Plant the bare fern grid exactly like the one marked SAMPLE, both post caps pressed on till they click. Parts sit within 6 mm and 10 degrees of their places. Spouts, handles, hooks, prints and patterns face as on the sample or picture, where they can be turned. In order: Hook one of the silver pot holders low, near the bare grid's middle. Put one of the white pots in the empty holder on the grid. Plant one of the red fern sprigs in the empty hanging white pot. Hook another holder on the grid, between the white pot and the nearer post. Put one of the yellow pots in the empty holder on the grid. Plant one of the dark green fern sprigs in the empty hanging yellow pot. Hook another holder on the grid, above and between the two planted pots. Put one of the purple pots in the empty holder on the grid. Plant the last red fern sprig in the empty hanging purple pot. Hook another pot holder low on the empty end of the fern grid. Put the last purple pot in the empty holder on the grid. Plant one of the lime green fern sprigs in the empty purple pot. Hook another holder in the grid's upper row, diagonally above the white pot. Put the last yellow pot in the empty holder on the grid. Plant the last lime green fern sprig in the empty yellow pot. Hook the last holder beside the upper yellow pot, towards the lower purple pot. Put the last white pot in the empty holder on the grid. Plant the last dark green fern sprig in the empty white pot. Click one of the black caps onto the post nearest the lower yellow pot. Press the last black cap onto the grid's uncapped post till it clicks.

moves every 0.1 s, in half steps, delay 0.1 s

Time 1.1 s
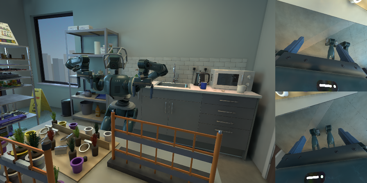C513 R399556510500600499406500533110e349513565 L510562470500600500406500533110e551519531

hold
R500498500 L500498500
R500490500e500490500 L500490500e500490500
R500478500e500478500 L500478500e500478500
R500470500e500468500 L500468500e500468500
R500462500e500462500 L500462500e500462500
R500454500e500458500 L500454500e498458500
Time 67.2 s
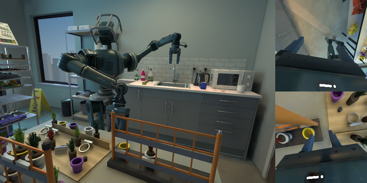C513 R471588400488594468407501537050e410506424 L579505549500600500430500429110e541463612

R386486481487500507500e403488504 Le500496500
R385490469487502507500e406490512
R390496462489504506500e408502518
R399504458489504504500e412518521
R410514460491504504500e427518522
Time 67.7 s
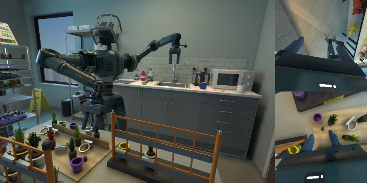C513 R440585394482589457407500538050e383503426 L579505549500600500430500429110e541463612

R436524471492502502500
R466528483
R486518493
hold
hold
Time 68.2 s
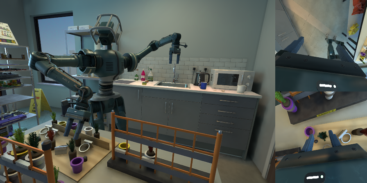C513 R425590388481586453408501539050e373506430 L579505549500600500430500429110e541463612

hold
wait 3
R500520500498502502500
R500542500
R502558498
R502564498498500500500e527528492
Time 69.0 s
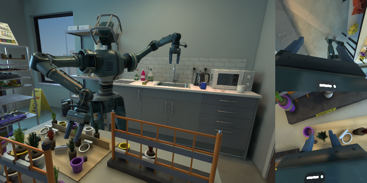C513 R425595388479585452408500540050e375508429 L579505549500600500430500429110e541463612

R500558500e522532495
R500548502
R500534500
R500522500
R500510500
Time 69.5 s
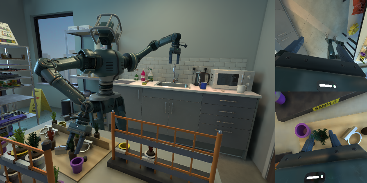C513 R426609387479585451408500540050e381515427 L579505549500600500430500429110e541463612

hold
hold
R500500500500500500482
hold
hold
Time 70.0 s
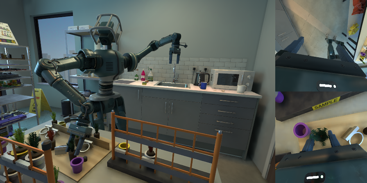C513 R426610387479585451408500540037e382515427 L579505549500600500430500429110e541463612

hold
hold
hold
R500478500500500500497
R502456502
R516446507
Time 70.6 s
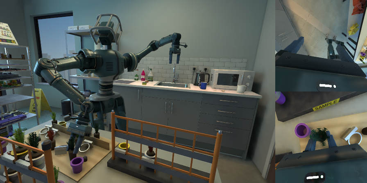C513 R426606388479585451408500540034e379513428 L579505549500600500430500429110e541463612

R535444513
R564444521500498502500e534482489
R588450528e562484483
R601458532e580490483
R607464530498500500500
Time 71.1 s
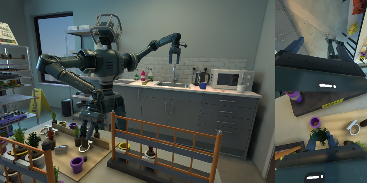C513 R445592394479585451408500539034e390509425 L579505549500600500430500429110e541463612

R610468528
R609474522
R605480512
R598484500498498500500e592498511
R591492485
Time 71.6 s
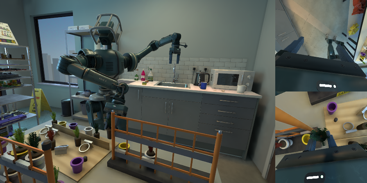C513 R474585398479584450408499539034e416510425 L579505549500600500430500429110e541463612

R582498472
R555510468
R528514467
R510510479
hold
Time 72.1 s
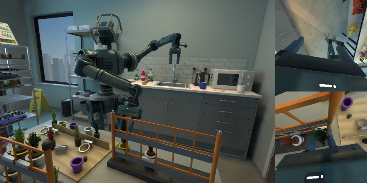C513 R487586391479584450408500539034e429513429 L579505549500600500430500429110e541463612

hold
R498500498
hold
R500500500500502500500
hold
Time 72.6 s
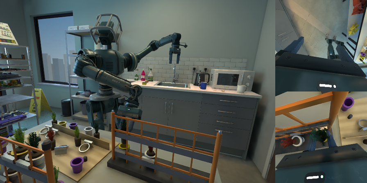C513 R487586391479584450408500539034e429513429 L579505549500600500430500429110e541463612

hold
hold
R500516498
R500530498
R500536498
R498534498
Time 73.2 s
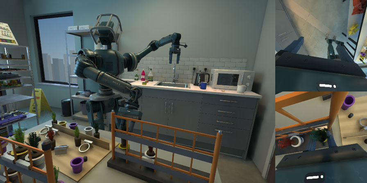C513 R487591391478584450408500539034e430516430 L579505549500600500430500429110e541463612

R498534500e511512506
R500530500
R500522500
R500516498
R500508500
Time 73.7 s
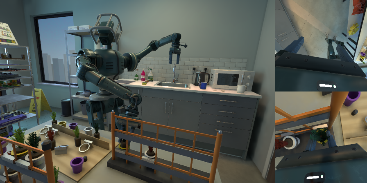C513 R486599391478584450408500539034e432520431 L579505549500600500430500429110e541463612

hold
hold
R500500500500502500500
hold
hold
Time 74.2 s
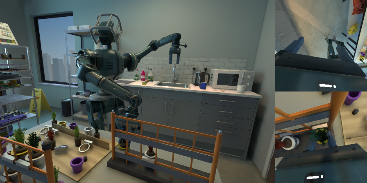C513 R486599391478584450408500540034e432520431 L579505549500600500430500429110e541463612

R500500500500500500516
hold
hold
hold
hold
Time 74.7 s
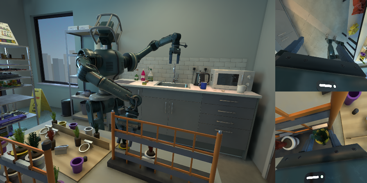C513 R486599391478584450408500540050e433520431 L579505549500600500430500429110e541463612

hold
hold
hold
R515486532
R524472562500496502500
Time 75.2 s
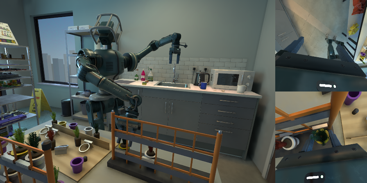C513 R488598393478584450408500540050e433519431 L579505549500600500430500429110e541463612

R504472569509482506500
R469478556521466514500
R432482545533446520500e415462467
R404478539541430520500e384458465
R389476536543422518500e362460474
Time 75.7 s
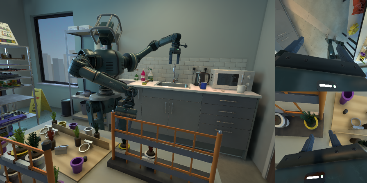C513 R477592408485591462401483499050e416511425 L579505549500600500430500429110e541463612

R384476531542420514500e359466489
R383478527539418510500
R383478525536416507500
R381480525535416503500
R381482525532416497500
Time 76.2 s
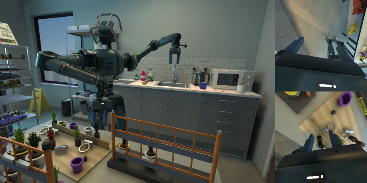C513 R445585416496599488434489425050e376505428 L579505549500600500430500429110e541462612

R383488527531416491500
R389492526528418488500
R393498527525420484500e400514577
R393506527523420481500e415514579
R397518526519422475500e432516576
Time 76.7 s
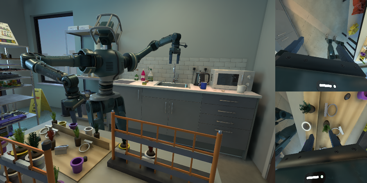C513 R417584423507599513498513401050e350507444 L579505549500600500430500429110e541463612

R400530527518422472500
R403540527518424468500
R405546524515426466500
R407550524512430463500
R413554525510434461500
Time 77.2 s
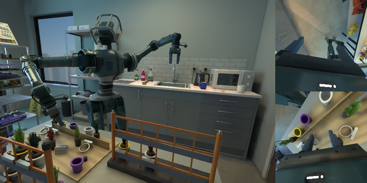C513 R389594430517591537567517428050e337509460 L579505549500600500430500429110e541463612

R425552520509444463500
R448544513505460474500e515492474
R471532506501478485500e518486470
R488516502501490494500e511494485
hold
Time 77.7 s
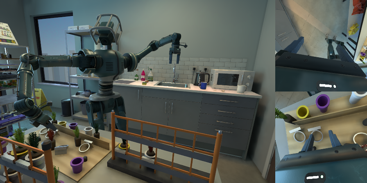C513 R374605434522584550591500459050e339508457 L579505549500600500430500429110e541463612

hold
hold
hold
hold
R502500502
hold
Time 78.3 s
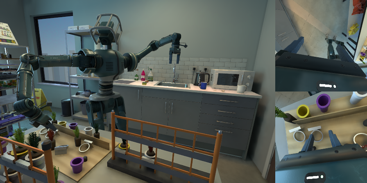C513 R374605434522584550591500460050e339508457 L579505549500600500430500429110e541463612

hold
R500500500500500500467
hold
hold
hold
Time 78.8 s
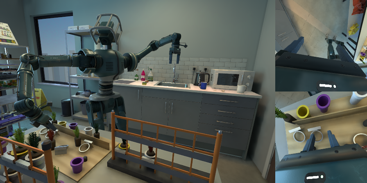C513 R375605435522584550591500460038e339508457 L579505549500600500430500429110e541463612

hold
hold
hold
hold
R500522500
R500546500500502498500
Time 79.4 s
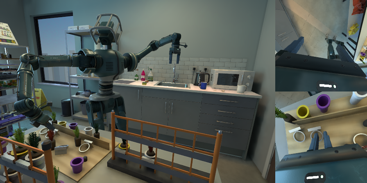C513 R375605435522584550591500460017e339508457 L579505549500600500430500429110e541463612

R500554502e535500454
R499550504
R499538506
R501524506
R501512504
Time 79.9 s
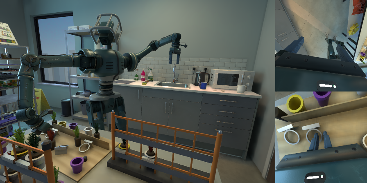C513 R375618436523583550591499459017e348509446 L579505549500600500430500429110e541463612

hold
hold
R500500500500500500483
hold
hold
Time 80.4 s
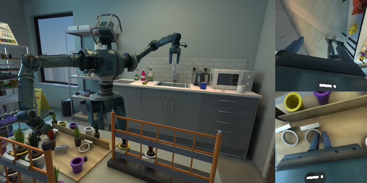C513 R375619436523584550591499459010e349509445 L579505549500600500430500429110e541463612

hold
hold
hold
R502480500
R504456499498502500500e468484533 Le498500500
R510444500497508507500
